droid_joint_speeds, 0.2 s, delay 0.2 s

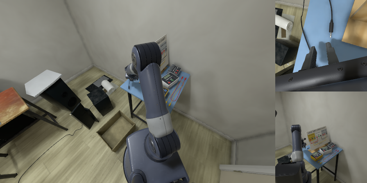R joints -6 48 82 -23 28 44, 642 16 53, 42 -14 -89, -34 -94 -1, 26. Torso joints 469. Base. Camera 14 135 687, 59 -15 -79, -25 -97 0

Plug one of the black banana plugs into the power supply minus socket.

[0.00, 0.18, -0.20, -0.54, 0.20, 0.95, 0.77, 0.000, 0.000, 0.000, 0.00]
